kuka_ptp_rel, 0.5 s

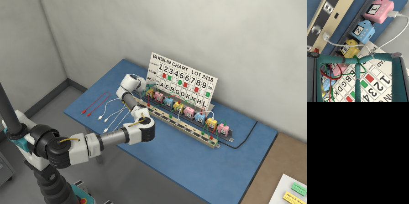R joints 83 35 -98 95 38 -60 71, 804 -108 882, 68 4 -73, 73 12 68, 5, tips 0 -8 166, 8 4 166, -8 4 166. Torso joints 316. Base. Camera -271 -955 2300, 52 40 -75, 57 -82 -4

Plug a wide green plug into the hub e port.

PTP_REL {A1 1.08, A2 1.99, A3 0.71, A4 4.73, A5 0.38, A6 -2.86, A7 0.71}
GRIP(16.7)
SET_thumb({thumb_x 0.0, thumb_y -1.6, thumb_z 0.7})
SET_index({index_x 1.5, index_y 0.4, index_z 0.2})
SET_middle({middle_x -1.7, middle_y 0.9, middle_z 0.6})
SET_base({forward 0.3, left 0.1, turn_left 0.00})
